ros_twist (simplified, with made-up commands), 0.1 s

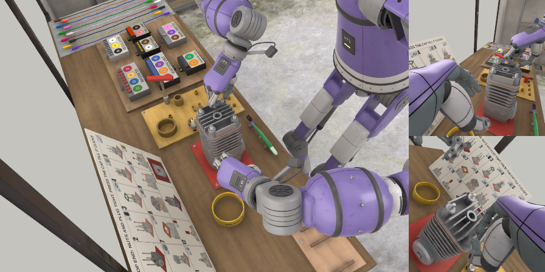R 432 -37 203, 6 -11 -99, 94 34 2, 6, tips 18 32 107, 18 60 108, 6 45 64, -10 42 57. L 488 178 214, -40 -48 -78, -64 76 -13, 49, tips 15 -15 124, 24 -78 126, 6 -79 125, -10 -41 66. Base. Camera 678 537 891, -18 -57 -80, -89 43 -11

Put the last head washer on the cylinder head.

right_twist: {linear: {x: 0.001, y: -0.001, z: 0.092}, angular: {x: 0.00, y: 0.00, z: 0.00}}
right_gripper: {position: 0.011}
right_thumb: {thumb_x: -0.005, thumb_y: -0.019, thumb_z: 0.000}
right_index: {index_x: -0.005, index_y: 0.024, index_z: 0.000}
right_middle: {middle_x: 0.000, middle_y: -0.005, middle_z: 0.025}
right_ring: {ring_x: 0.000, ring_y: 0.000, ring_z: 0.016}
left_twist: {linear: {x: 0.000, y: 0.000, z: 0.000}, angular: {x: 0.00, y: 0.00, z: 0.00}}
left_gripper: {position: 0.049}
left_thumb: {thumb_x: 0.000, thumb_y: 0.000, thumb_z: 0.000}
left_index: {index_x: 0.000, index_y: 0.000, index_z: 0.000}
left_middle: {middle_x: 0.000, middle_y: 0.000, middle_z: 0.000}
left_ring: {ring_x: 0.000, ring_y: 0.000, ring_z: 0.000}
cmd_vel: {linear: {x: 0.000, y: 0.000}, angular: {z: 0.00}}
